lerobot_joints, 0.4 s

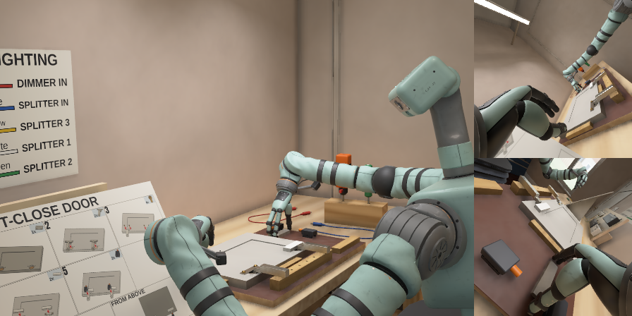R joints 83 47 -46 49 140 -107 -41, 643 -222 33, 1 0 -100, -3 100 0, 80, tips 13 -7 104, 18 86 105, 3 86 105. L joints 26 52 26 107 140 -92 -13, 480 307 146, 29 -57 -77, -34 69 -64, 22, tips 13 -22 104, 18 -56 105, 4 -57 106. Torso joints 163. Base. Camera -233 1136 490, 60 -79 -15, -80 -60 -2
{"right_j1.pos": 82.8, "right_j2.pos": 47.2, "right_j3.pos": -45.8, "right_j4.pos": 48.9, "right_j5.pos": 140.4, "right_j6.pos": -106.9, "right_j7.pos": -40.8, "right_grip.pos": 99, "right_thumb_x.pos": 12.8, "right_thumb_y.pos": -6.9, "right_thumb_z.pos": 104.4, "right_index_x.pos": 17.6, "right_index_y.pos": 85.6, "right_index_z.pos": 105.4, "right_middle_x.pos": 3.4, "right_middle_y.pos": 86.0, "right_middle_z.pos": 105.0, "left_j1.pos": 25.8, "left_j2.pos": 52.4, "left_j3.pos": 26.3, "left_j4.pos": 107.0, "left_j5.pos": 140.4, "left_j6.pos": -91.6, "left_j7.pos": -13.3, "left_grip.pos": 27, "left_thumb_x.pos": 12.9, "left_thumb_y.pos": -22.3, "left_thumb_z.pos": 104.5, "left_index_x.pos": 17.7, "left_index_y.pos": -56.2, "left_index_z.pos": 104.9, "left_middle_x.pos": 3.5, "left_middle_y.pos": -56.5, "left_middle_z.pos": 105.6, "t1.pos": 162.8, "forward.pos": 0.0, "left.pos": 0.0, "turn_left.pos": 0.0}

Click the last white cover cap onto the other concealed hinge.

{"right_j1.pos": 82.6, "right_j2.pos": 47.1, "right_j3.pos": -45.8, "right_j4.pos": 48.8, "right_j5.pos": 140.2, "right_j6.pos": -106.7, "right_j7.pos": -41.2, "right_grip.pos": 89, "right_thumb_x.pos": 12.8, "right_thumb_y.pos": -1.9, "right_thumb_z.pos": 104.4, "right_index_x.pos": 17.6, "right_index_y.pos": 82.6, "right_index_z.pos": 105.4, "right_middle_x.pos": 3.4, "right_middle_y.pos": 81.0, "right_middle_z.pos": 105.0, "left_j1.pos": 25.8, "left_j2.pos": 52.4, "left_j3.pos": 26.3, "left_j4.pos": 107.0, "left_j5.pos": 140.4, "left_j6.pos": -91.6, "left_j7.pos": -13.3, "left_grip.pos": 27, "left_thumb_x.pos": 13.0, "left_thumb_y.pos": -22.0, "left_thumb_z.pos": 104.5, "left_index_x.pos": 17.8, "left_index_y.pos": -56.4, "left_index_z.pos": 104.9, "left_middle_x.pos": 3.5, "left_middle_y.pos": -56.6, "left_middle_z.pos": 105.9, "t1.pos": 162.8, "forward.pos": 0.0, "left.pos": -0.2, "turn_left.pos": 0.0}
